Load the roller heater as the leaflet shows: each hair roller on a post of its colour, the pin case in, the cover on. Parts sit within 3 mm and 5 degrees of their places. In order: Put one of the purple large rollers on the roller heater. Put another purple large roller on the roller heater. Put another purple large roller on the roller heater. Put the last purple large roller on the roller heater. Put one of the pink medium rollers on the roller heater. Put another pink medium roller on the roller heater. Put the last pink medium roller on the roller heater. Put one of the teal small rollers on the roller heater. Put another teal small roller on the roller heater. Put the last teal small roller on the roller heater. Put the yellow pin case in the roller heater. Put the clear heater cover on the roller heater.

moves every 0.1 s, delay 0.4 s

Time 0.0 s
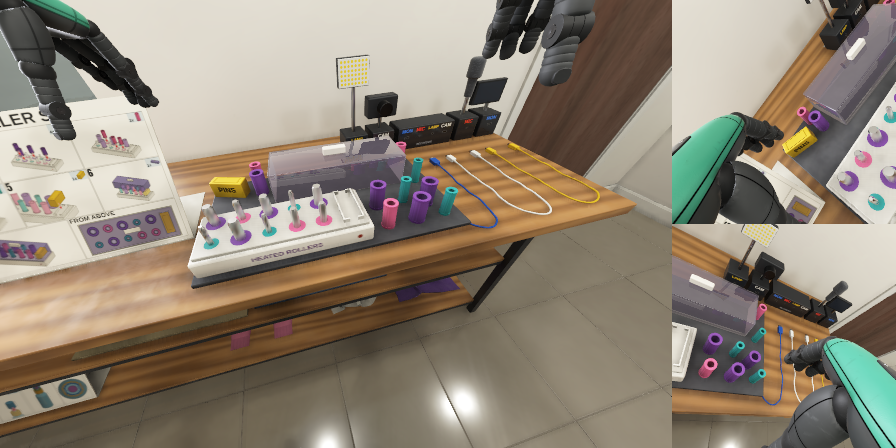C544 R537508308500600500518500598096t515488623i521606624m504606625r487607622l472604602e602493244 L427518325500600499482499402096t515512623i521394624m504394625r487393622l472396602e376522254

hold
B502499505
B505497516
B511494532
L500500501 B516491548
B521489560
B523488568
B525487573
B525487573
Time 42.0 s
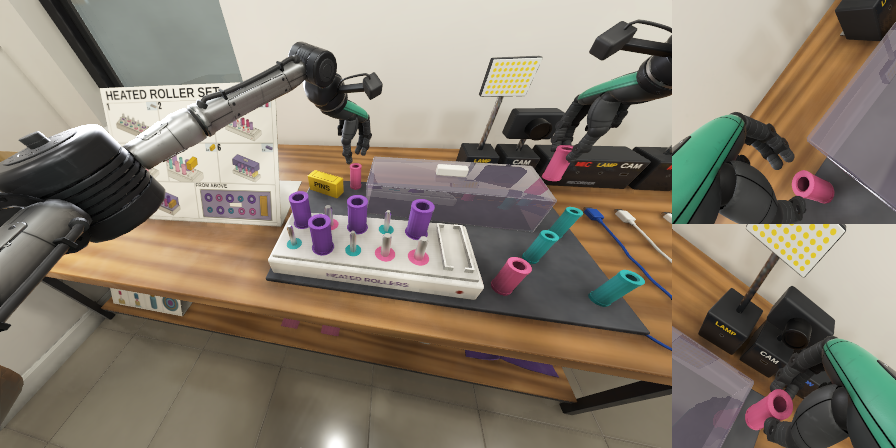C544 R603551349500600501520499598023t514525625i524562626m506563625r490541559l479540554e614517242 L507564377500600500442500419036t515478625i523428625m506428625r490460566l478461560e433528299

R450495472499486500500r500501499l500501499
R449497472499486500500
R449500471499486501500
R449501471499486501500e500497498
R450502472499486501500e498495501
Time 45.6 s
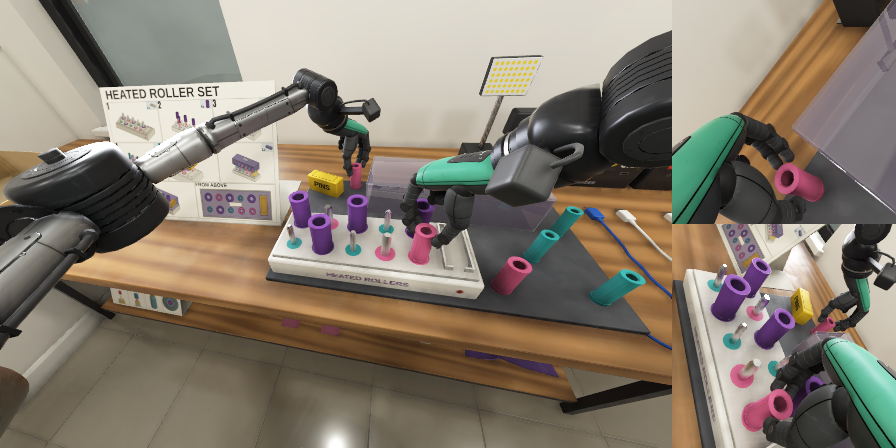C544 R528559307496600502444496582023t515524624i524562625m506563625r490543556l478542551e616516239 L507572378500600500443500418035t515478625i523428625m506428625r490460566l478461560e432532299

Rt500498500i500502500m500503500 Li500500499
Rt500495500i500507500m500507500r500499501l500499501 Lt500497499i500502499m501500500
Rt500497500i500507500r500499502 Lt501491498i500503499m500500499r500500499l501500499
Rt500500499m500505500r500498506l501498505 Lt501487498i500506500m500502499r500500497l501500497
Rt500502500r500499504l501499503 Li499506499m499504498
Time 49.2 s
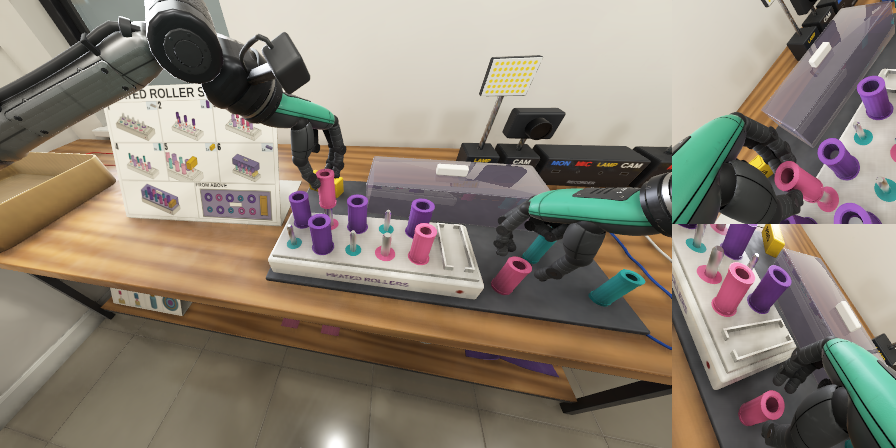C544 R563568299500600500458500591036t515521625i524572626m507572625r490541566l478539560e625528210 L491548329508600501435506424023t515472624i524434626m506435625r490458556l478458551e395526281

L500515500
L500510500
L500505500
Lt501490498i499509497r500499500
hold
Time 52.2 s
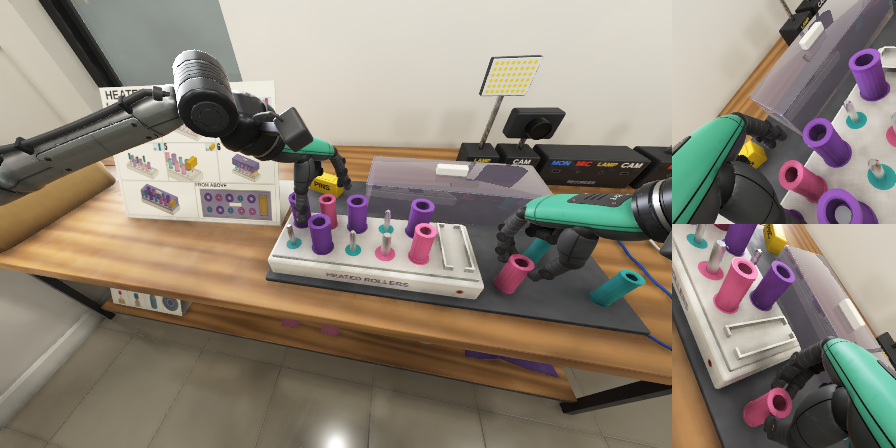C544 R563568299500600500458500591023t515526624i524565626m506564625r490541558l479540553e625528210 L489558329507600501435506424096t515509624i524397625m506398625r490460566l479461560e393530279

R455466510e483466539 L446485510499500503500
R450474511e478464540 L447486510499500503500
R446483512e474468541 L451489509
R445490513t501511498i499492498r500501500l500501499 L457491508500500502500
R449500512m500497499 L468495506500500502500
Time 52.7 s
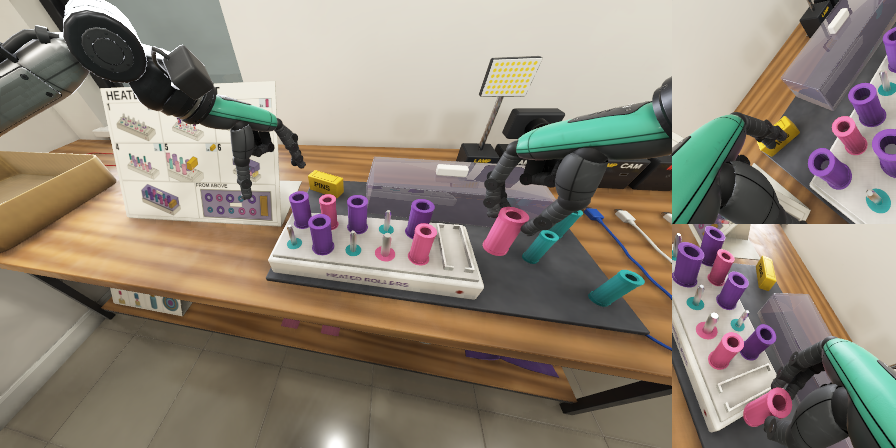C544 R549546302500600500458500591023t515526624i524565626m506564625r490542556l479541552e623520223 L467548333504600501435504424096t515509624i524397625m506398625r490460566l479461560e384528269

R456507510t502512497i499491498 L478496504500500502500
R470512507t502513497r499500499 L489498502
R484513504
R494509501t502512497i498490497m500496499
L501499499
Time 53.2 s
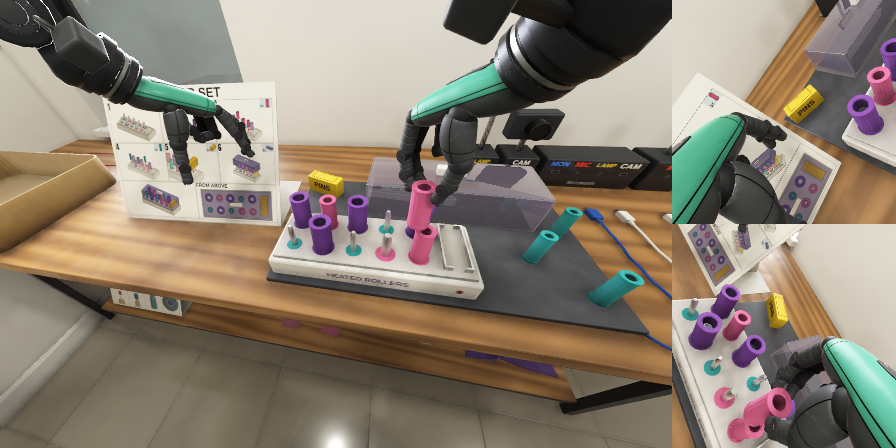C544 R522541308501600499458501591023t514526625i524564626m506564625r490543556l478542551e609505244 L445543337501600501435501424096t515509624i524397625m506398625r490460566l479461560e379528260

R500500499501501500500
hold
hold
R501502501501500502500
R501505501501500504500
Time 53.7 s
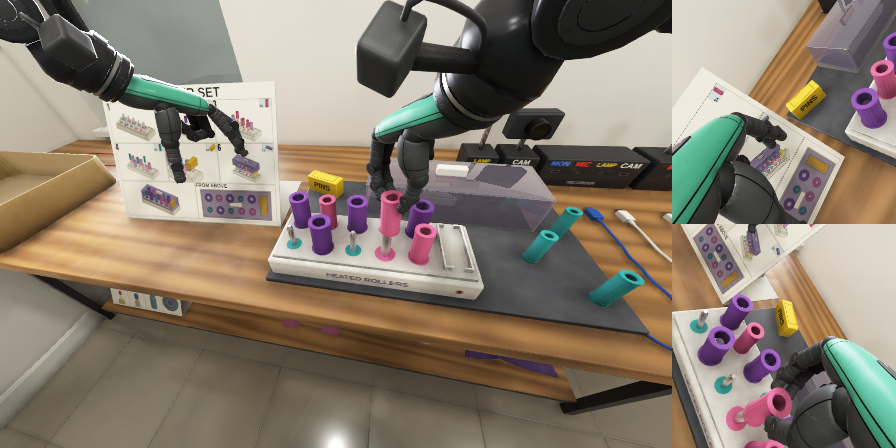C544 R515545309500600500458500591022t514526624i524564626m506563625r490543556l478542551e603504251 L443543337500600501435501424096t515509624i524397625m506398625r490460566l479461560e378528259

R500509500
R500511500
R500515500
R500519500e503505500
R500521500e501504501
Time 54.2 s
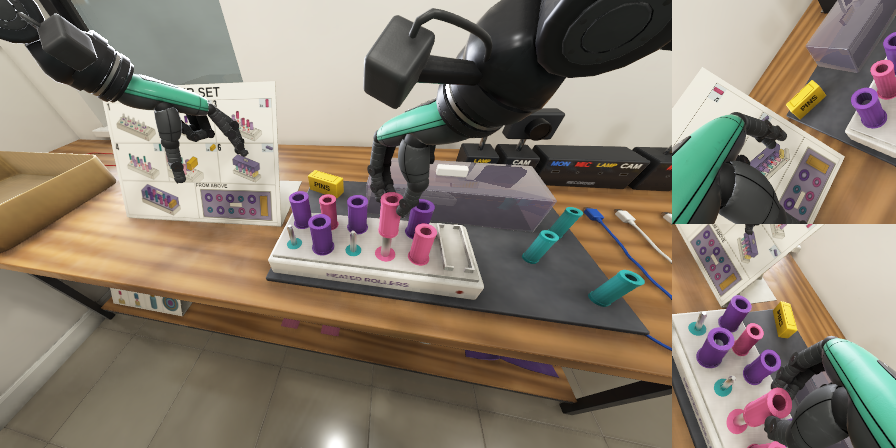C544 R515547310497600501459498591022t514526624i524564626m506563625r490543556l478542551e605505250 L443543337500600501435501424096t515509624i524397625m506398625r490460566l479461560e378528259

R500520500
R500515499
R500510500
hold
hold
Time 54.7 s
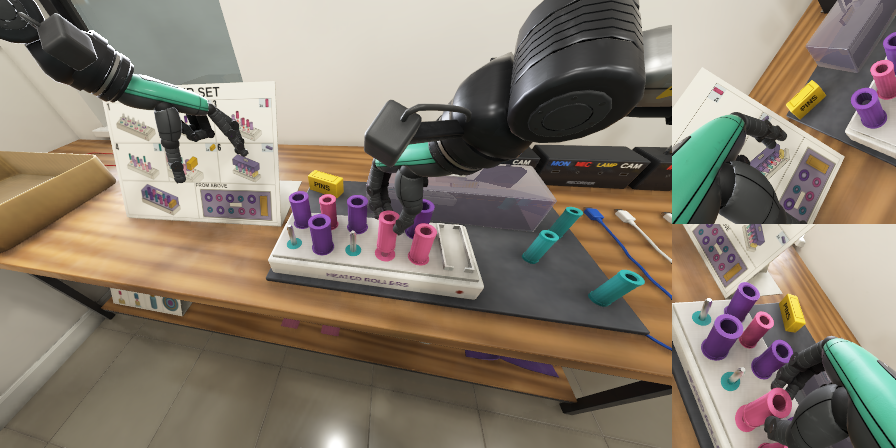C544 R515556310497600501459498591022t514526624i524564626m506563625r490543556l478542551e605508251 L443543337500600501435501424096t515509624i524397625m506398625r490460566l479461560e378528259

R500500499
hold
Rt502509498i499493498m500498499
R500499500t501503500i500497500m500499500
Rt500499500i500501500m500501500
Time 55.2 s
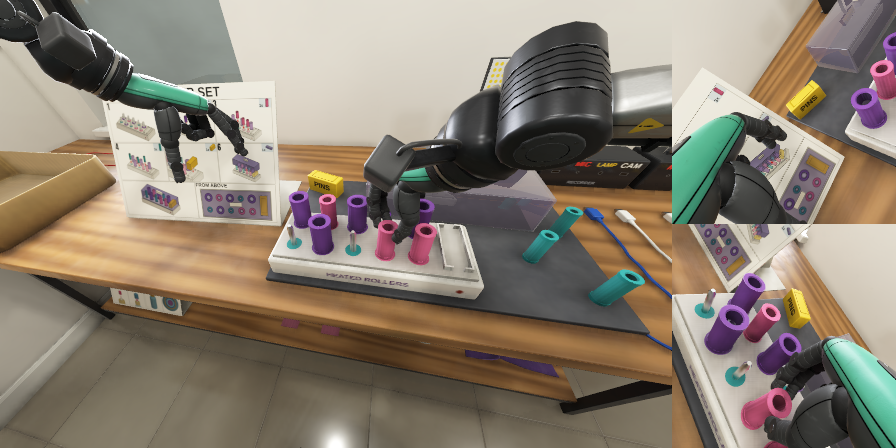C544 R515559310497600501459498591022t514526624i524564626m506563625r490543556l478542551e606510251 L443543337500600501435501424096t515509624i524397625m506398625r490460566l479461560e378528259

Rt500499500i500501500m500501500
Rt500498500i500502500m500502500
Rt500498500i500502500m500503500
R500498499t500495500i500507500m500507500r500499501l500499501
R501491499t500497500i500506499r500499502
R506483498500501500500t500499500m500505500r500498506l501498505
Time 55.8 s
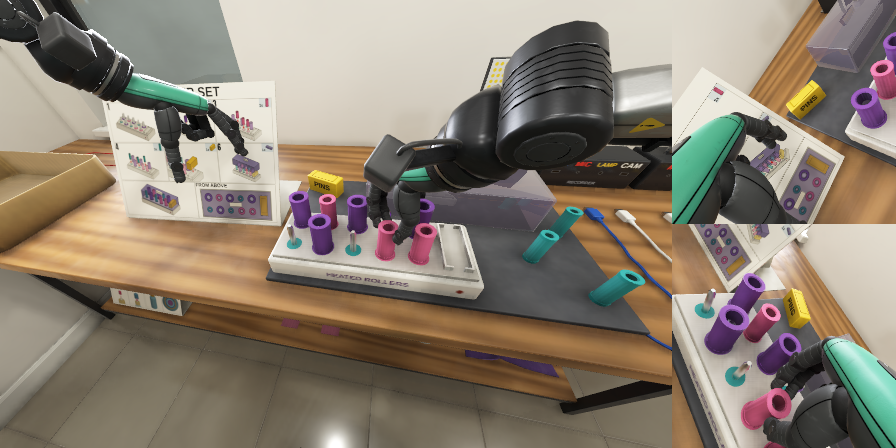C544 R515559310497600501459498591025t515524625i524566626m506564625r490543556l478542551e606510251 L443543337500600501435501424096t515509624i524397625m506398625r490460566l479461560e378528259

R520481496500504500500r500499505l501499503
R536485492500507499500l501499506
R549492489500508499500r500500502l500499504
R555497488499508499500r500500502l500499504e527510457
R557500488499508500500r500500502l500500502
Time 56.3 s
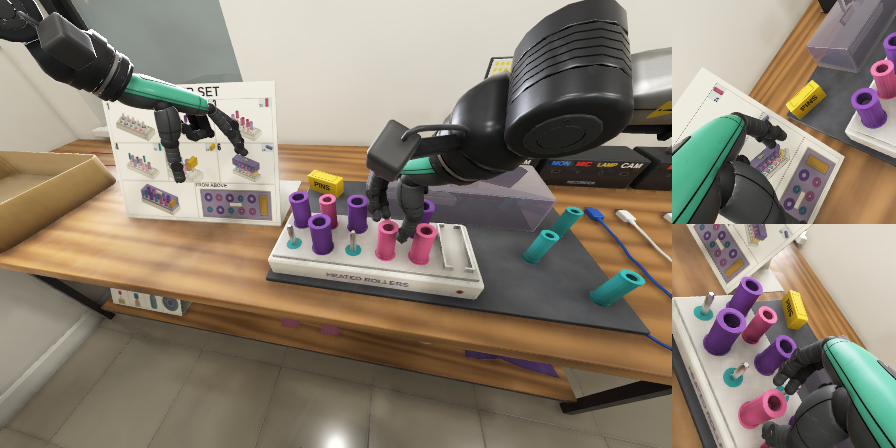C544 R516556309497600501459498591036t514520625i524572626m506571625r490541558l478541552e606509250 L443543337500600501435501424096t515509624i524397625m506398625r490460566l479461560e378528259

R557502488499508499500r500500502
R557504488499508499500r500500502l501500501
R556506488499507499500
R556507488499507499500r500500502
R556508488500508499500
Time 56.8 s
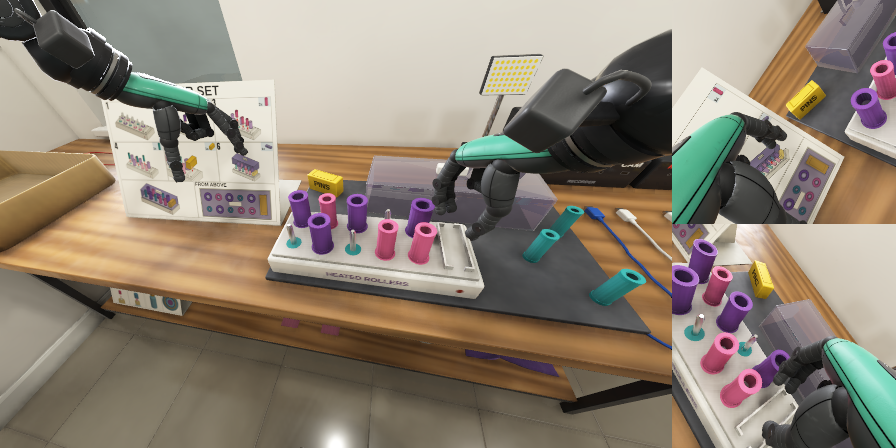C544 R540552304497600501472498596036t514521625i524573625m506572625r490541563l478539559e619513231 L443542337500600500435501424096t515509624i524397625m506398625r490460566l479461560e378528259

R556509488499508499500
R555510488499508499500
R551511490499507499500
R544511491500507499500
R532511493500506499500
